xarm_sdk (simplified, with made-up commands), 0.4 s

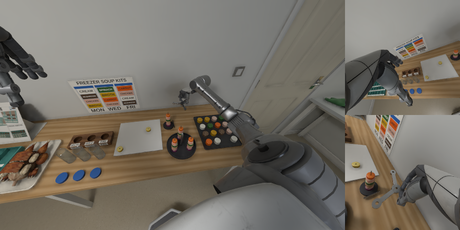R 702 -461 202, -3 12 -99, 96 29 0, 0, tips 18 41 122, 20 62 123, 7 49 68, -11 46 60. L 473 117 636, 0 0 -100, -100 0 0, 104, tips 9 10 133, 25 -112 135, 6 -113 135, -11 -113 131. Base. Head -29 44. Camera 128 -42 763, 62 -35 -70, -49 -87 0
right.set_servo_cartesian([701.8, -461.2, 202.1, 179.8, -6.9, 107.0])
right.set_gripper_position(0)
right.move_thumb(18.0, 40.5, 122.2)
right.move_index(19.7, 62.5, 123.2)
right.move_middle(6.9, 48.7, 67.5)
right.move_ring(-11.0, 46.4, 60.1)
left.set_servo_cartesian([472.6, 117.5, 636.0, 179.8, 0.1, -90.0])
left.set_gripper_position(850)
left.move_thumb(8.8, 9.9, 133.1)
left.move_index(24.9, -112.5, 134.8)
left.move_middle(6.5, -112.6, 135.3)
left.move_ring(-11.3, -113.2, 131.3)
base.move(0.0, 0.0, 0.0)
head.move(-29.3, 44.4)

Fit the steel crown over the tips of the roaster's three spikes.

right.set_servo_cartesian([639.8, -418.4, 227.7, 180.1, -8.4, 124.3])
right.set_gripper_position(4)
right.move_thumb(20.0, 61.8, 112.0)
right.move_index(22.8, 42.4, 111.0)
right.move_middle(6.9, 48.5, 67.8)
right.move_ring(-10.9, 45.5, 60.6)
left.set_servo_cartesian([472.7, 117.6, 635.9, 179.9, 0.0, -90.0])
base.move(0.1, 0.2, 0.0)
